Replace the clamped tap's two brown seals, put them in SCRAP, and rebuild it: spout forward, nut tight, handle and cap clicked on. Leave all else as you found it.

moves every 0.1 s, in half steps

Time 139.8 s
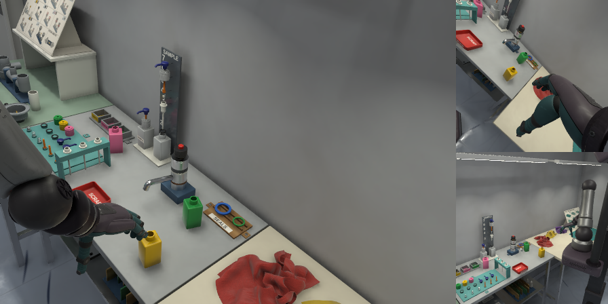C534 R459643366500600500553500585096t515488623i521606624m504606625r487607622l472604602e399519355

R497500500
B504499499
B515496498
B531493496
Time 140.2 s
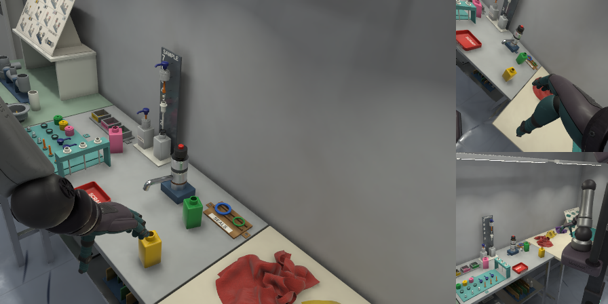C534 R461643368500600500554500584096t515488623i521606624m504606625r487607622l472604602e401519357

B545490494
R507502507 B555487492
B558486491
B557486491
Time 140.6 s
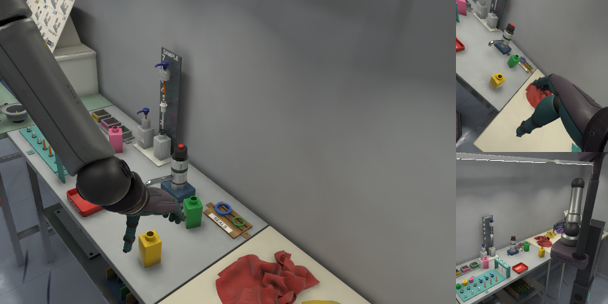C534 R477643381500600500555500583096t515488623i521606624m504606625r487607622l472604602e417520371

B550488492
B540491494
B526494496
B511498498
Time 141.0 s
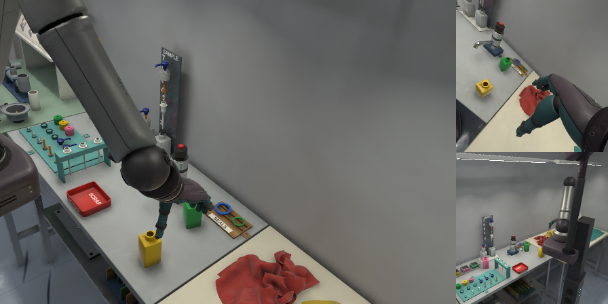C534 R491643391500600500557500582096t515488623i521606624m504606625r487607622l472604602e430519382

hold
hold
hold
hold
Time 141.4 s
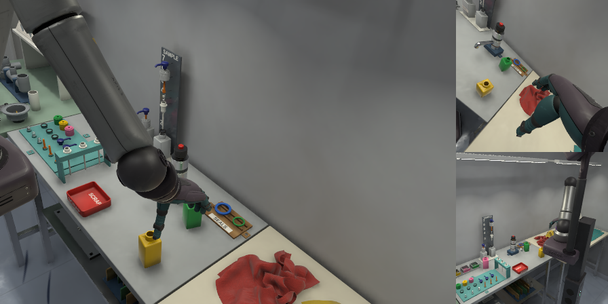C534 R490643390500600500557500582096t515488623i521606624m504606625r487607622l472604602e430519382

hold
hold
hold
hold
R499498501
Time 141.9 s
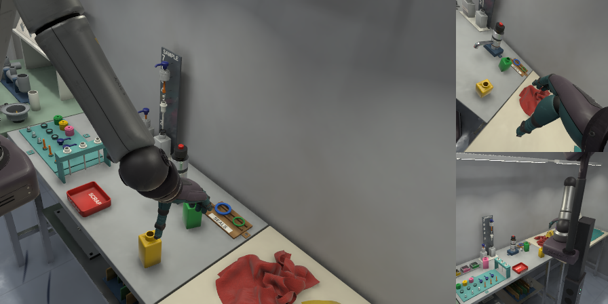C534 R490643391500600500557500582096t515488623i521606624m504606625r487607622l472604602e430520382

R505500507500500497500
R516500515500500494500
R530498527498498490500e505504497
R544496541496498486500e505504494
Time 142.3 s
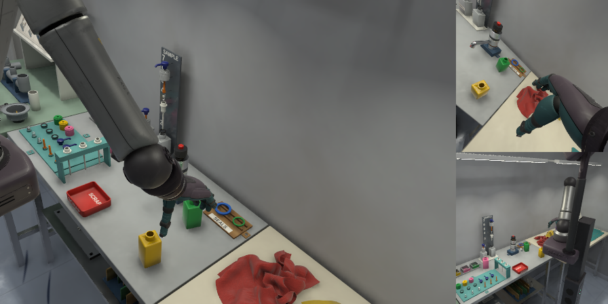C534 R493643393503600500557499582096t515488623i521606624m504606625r487607622l472604602e431520382

R554494556496498480500e507504493
R564492570494500476500e509506492
R570486584496502475500e511508491
R571480598496502475500e511510491
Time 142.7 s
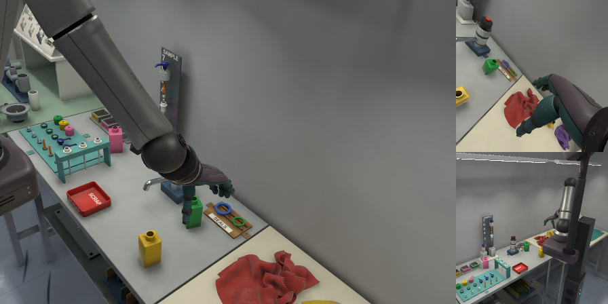C534 R505642405515599497556494582096t515488623i521606624m504606625r487607622l472604602e432521381

R567474608496504475500e512512489
R560468620496504478500e515512489
R549460626496506480500e516512485
R532452633496506486500e517514483
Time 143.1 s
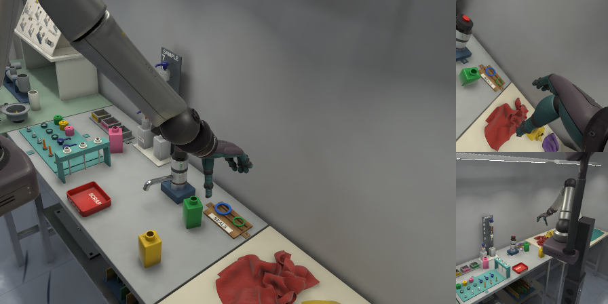C534 R515637424527596493557489581096t515488623i521606624m504606625r487607622l472604602e434523380

R514448635495506493500e517516483
R493442635496504499500e517516483
R468436635496502507500e516516485
R449428633497498513500e516514488
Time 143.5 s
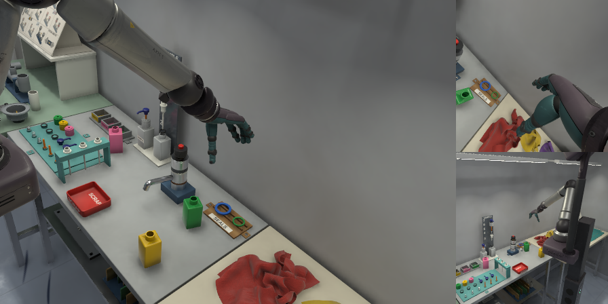C534 R514628446527596490559492580096t515488623i521606624m504606625r487607622l472604602e437525377

R430422627498494517500e516514488
R415414623500488521500e516516488
R405406613501484523500e515516486
R399396605503480521500e513516488
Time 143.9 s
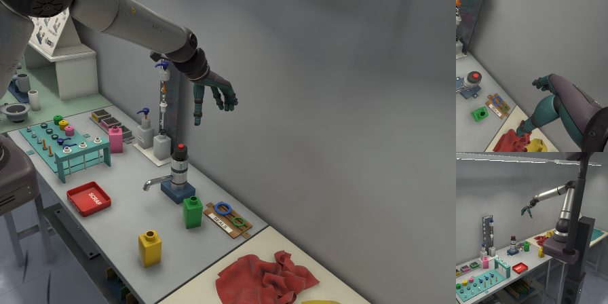C534 R501614466516598491555499584096t515488623i521606624m504606625r487607622l472604602e440528375

R395392594506478521500e513514488
R397392580507476519500e512514489
R403394567508476518500e511512491
R411400552508478515500e509512492
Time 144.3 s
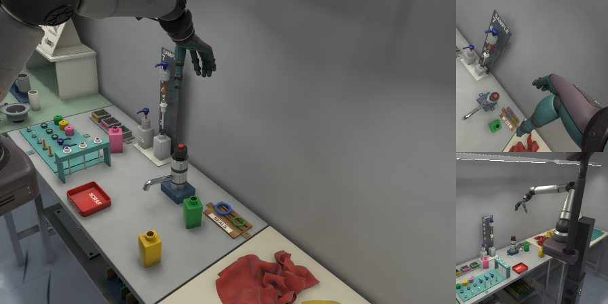C534 R486599479508600495545501589096t515488623i521606624m504606625r487607622l472604602e441530374

R420410539506480514500e510510495
R432424528506482511500e510508495
R446440519505484510500e508506497
R461456511503488505500e504506498
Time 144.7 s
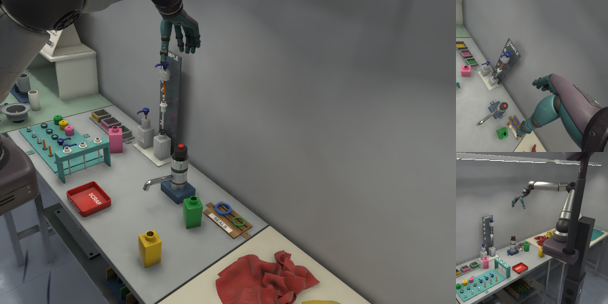C534 R473585485501600499534500594096t515488623i521606624m504606625r487607622l472604602e443531373

R476474506
hold
hold
R496498499
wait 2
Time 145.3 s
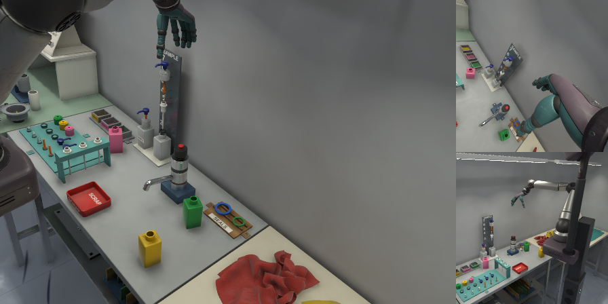C534 R471583486500600500532500595096t515488623i521606624m504606625r487607622l472604602e443531373

hold
hold
R496498496
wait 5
Ri501500500r500494501l500499500
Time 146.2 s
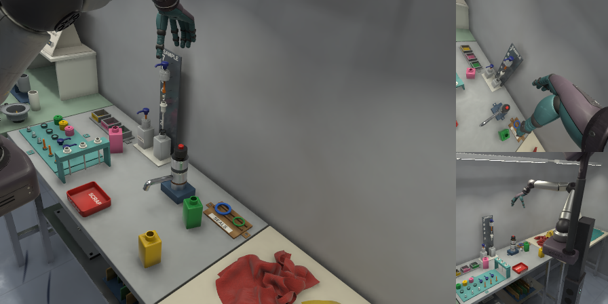C534 R471583485500600500532500595096t515488623i521606624m504606625r487607622l472604602e442531373

Ri502500500m501500500r500467498l502482507
Rm502500500r502438474l505451500
Ri502500500m502500500r502445453l507437474
Rr503469452l505456455
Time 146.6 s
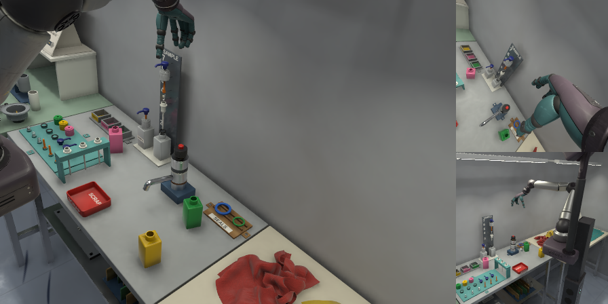C534 R471583485500600500532500595096t515488623i523605624m506606625r489547598l476555602e442531373

Rl503484459
Rr500499491l500500480
Rl501500496
Rr501500498l501500498
R497504497
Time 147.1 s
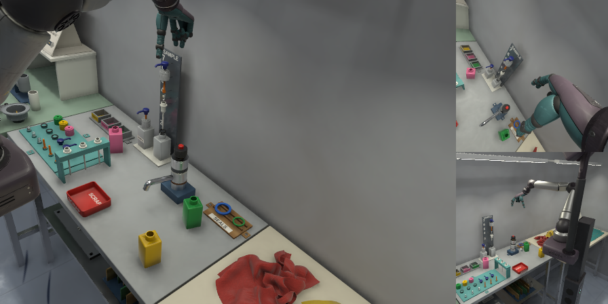C534 R471583485500600500532500595096t515488623i524605624m506606625r490540570l479538562e442531373

R497514497r500500498e501516499
R497524497r500500498l500500499e501528499
R499536499e501542499
R499544499r500500498e500548500
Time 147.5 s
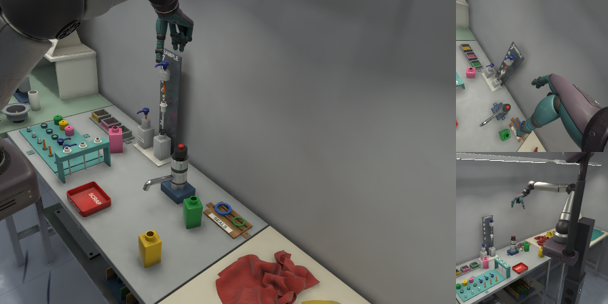C534 R471586485500600500532500595096t515488623i524605624m506606625r490540568l479539560e443534372

R499554499e500554500
R497562497e501558499
R497568497e501558499
R497562497e501558499
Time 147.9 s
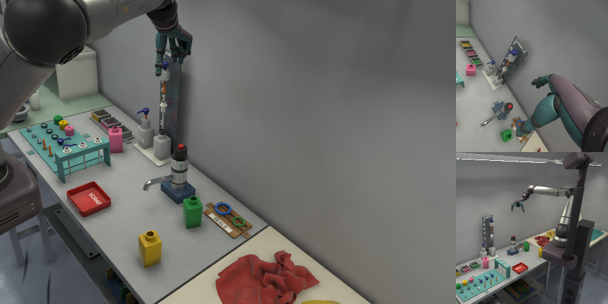C534 R471596485500600500532500595096t515488623i524605624m506606625r490540567l479539560e443544372

R499558499e500556500
R499552499e500556500
R499554499e500556500
R499554499e500556500
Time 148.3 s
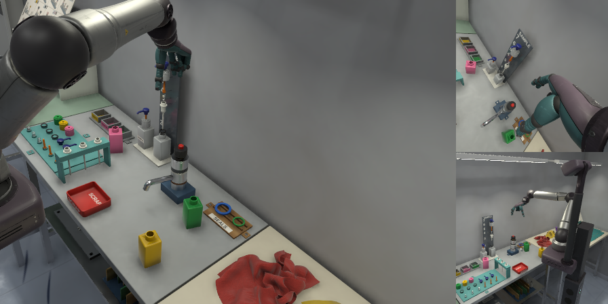C534 R471604485500600500532500595096t515488623i524605624m506606625r490540566l479539560e443553372

R499556499e500556500
R499554499e500556500
R497556497e500556500
R497554497e500556500
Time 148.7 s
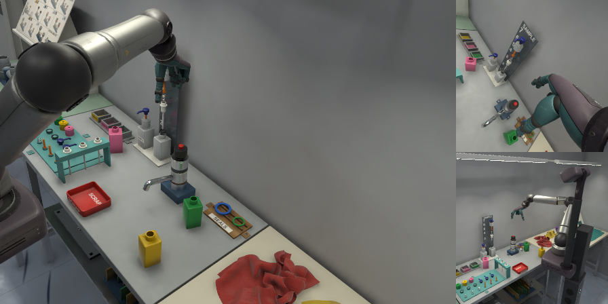C534 R471615485500600500532500595096t515488623i524605624m506606625r490540566l479539560e443562372

R497552497e500556500
R499554499e500556500
R499552499e500556500
R499556499e500556500
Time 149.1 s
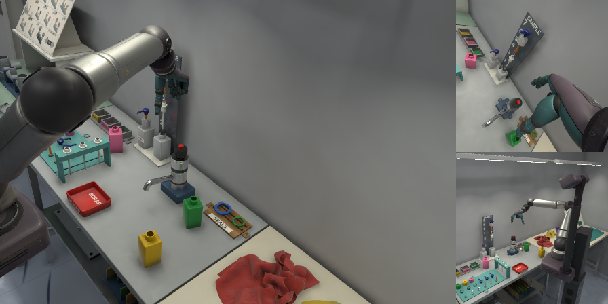C534 R471624485500600500532500595096t515488623i524605624m506606625r490540566l479539560e443571372

R499554499e500556500
R499554499e500556500
R499554499e500556500
R497556497e500556500
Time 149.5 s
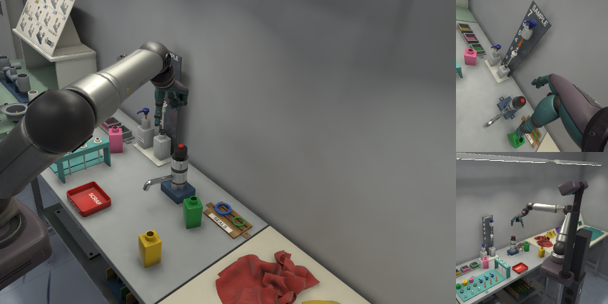C534 R471633485500600500532500595096t515488623i524605624m506606625r490540566l479539560e443580372

R497556497e500556500
R497554497e500556500
R499550499e500556500
R499552499e500556500
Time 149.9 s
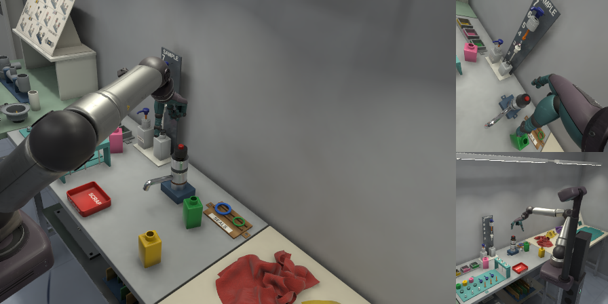C534 R471642485500600500532500595096t515488623i524605624m506606625r490540566l479539560e443589372

R499554499e500556500
R499554499e500556500
R499554499e500556500
R499552499e500556500
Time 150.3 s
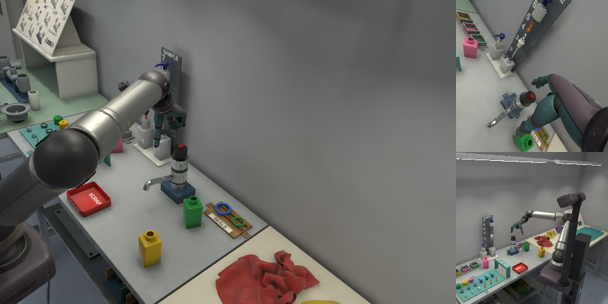C534 R471651485500600500532500595096t515488623i524605624m506606625r490540566l479539560e443598372

R499548499e499554499
R499540499e497552500
R499530499e497540500
R497520497e499528499
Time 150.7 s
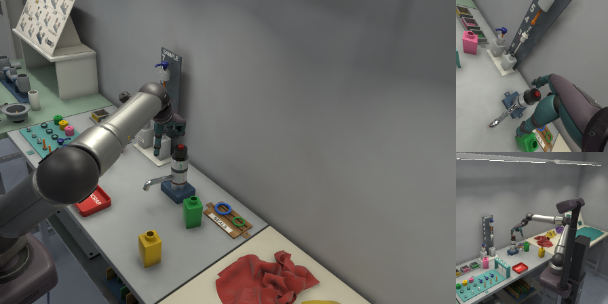C534 R471658485500600500532500595096t515488623i524605624m506606625r490540566l479539560e443607372

Re500512500
hold
hold
R503492503t500502501i500497501m500498500
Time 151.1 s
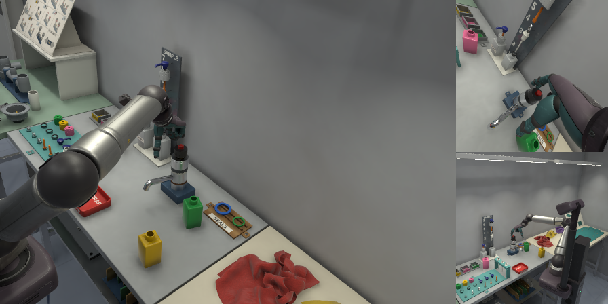C534 R471660485500600500532500595096t515488623i524605624m506606625r490540566l479539560e443608372

R509484508t500512501i500485501m500488500
R523474523t500511501
R539472537501498501500t500513501i500489500m500488500
R550484547t500512500i500490500m500488500
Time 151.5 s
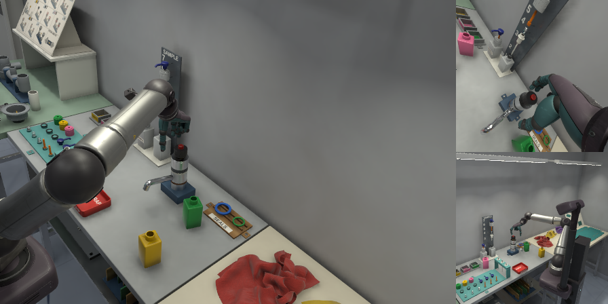C534 R474656488500600500532500595077t515500624i524590626m506594625r490540566l479539560e444609376

R552504546t500511500i500496500m500489500
R540530536t500504500i500496500m500495500
R524550521t500501500i500500499
R510558509t500513499i499493499m500494499r500501498l500501498e520522507
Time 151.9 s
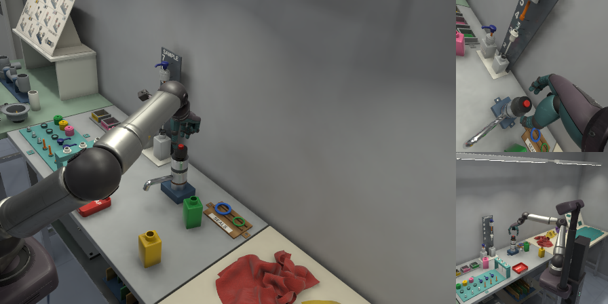C534 R482661495499600500531500595061t515509625i524584625m506585625r490540566l479539560e450612383

R503558503t500502500i500498500m500498500r500501500l500501500
R500550500t501516498i499491500m500490499r500501499l500500499
R499538499t500495500i500502500m500501500r500500501l500500501
R499524499
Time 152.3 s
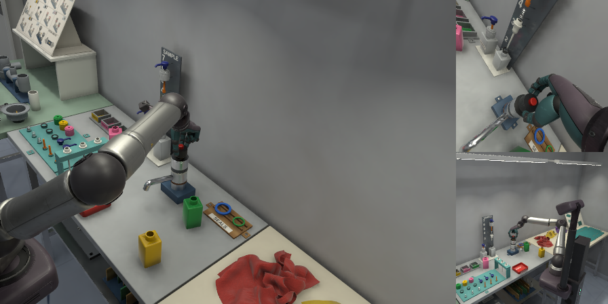C534 R482669495500600500531500595047t516517624i523580625m506579625r490540566l479539559e452615383

hold
hold
Rt500505500i500495500m500496500
hold
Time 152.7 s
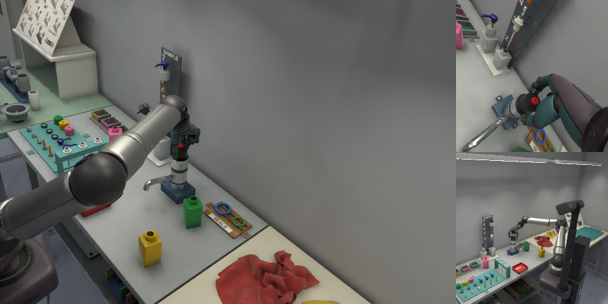C534 R482670495500600500531500595051t515514624i523580625m506580625r490540566l479539560e452615383

Rm500496500
Rt500504500i500496500m500496500
Rt500504500i500496500m500496500
Ri500496500m500496500
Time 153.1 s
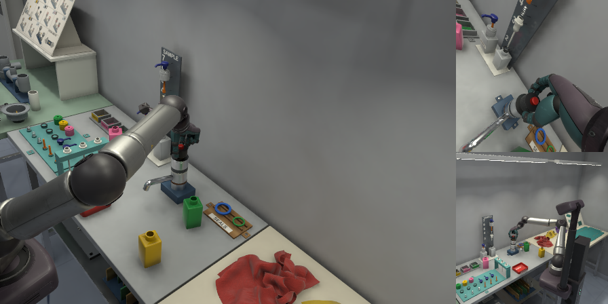C534 R482670495500600500531500595041t515519624i523575625m506575625r490540566l479539560e452615383

Rt500504500i500496500m500496500
Rt500504500i500501500m500496500
Rm500501500
Rt500509498i500495499m500496499r500500499
Rt502529491i499484497m500486495r500500497l500500498
Rt505543481i498476494m499477491l501500497
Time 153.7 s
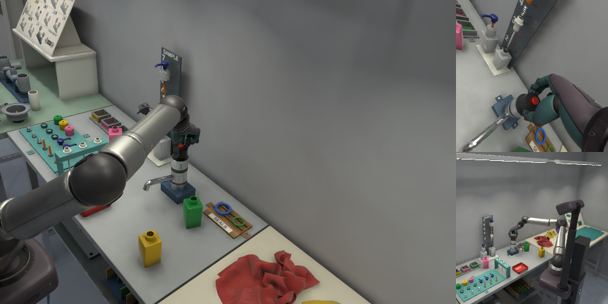C534 R482670495500600500531500595035t515523624i524573625m506573625r490540565l479539559e452615383

Rt505544480m499477491r500500497
Rt505545478i497476493m499475490r500500497l501501497
Rt506549474i497474491m500473488r500500497
Rr500500497l500500498
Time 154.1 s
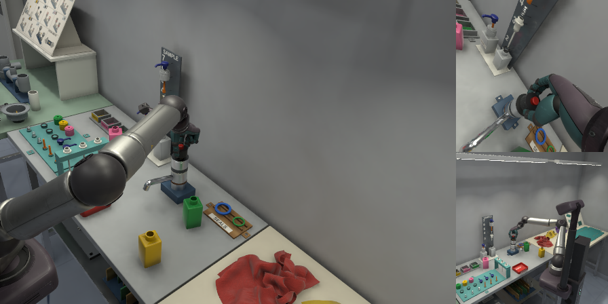C534 R482670495500600500531500595032t516524624i525571625m505572625r490540561l479540555e452615383

Ri496474491r500500497l500500498
Rl500500498
Rr500501497l500501498
hold
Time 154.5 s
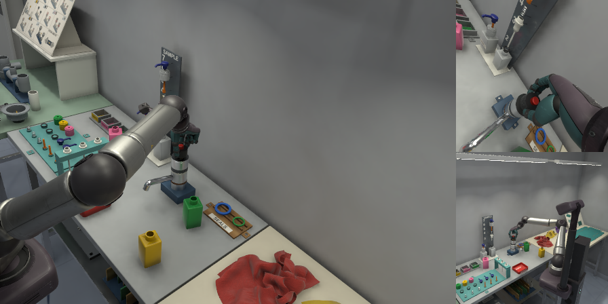C534 R482670495500600500531500595032t516524624i524571625m506572625r491540558l479540553e452615383

R499498499
Rr499501499l500501498
hold
R499490499
R499478499r500502499
R499460499
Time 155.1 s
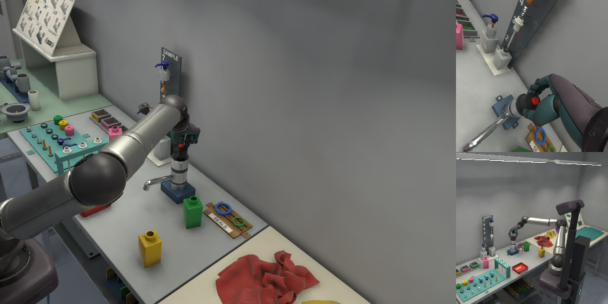C534 R482669495500600500531500595032t516525624i524571625m506572625r490542556l478542551e452615383

R499436499
R496434507499506499500
R493438520500512500500
R487468539500520500500e484476542
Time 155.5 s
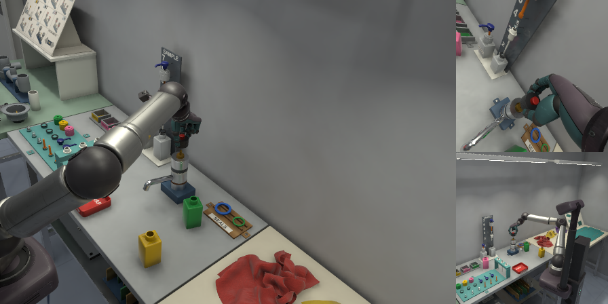C534 R482661496500600500533500595032t516525624i524571625m506572625r490543556l478542551e449612385

R484510558500526500500e486482557
R482552572500532500500e489484573
R479586578500538500500e485488586
R479608575501542499500e484490593
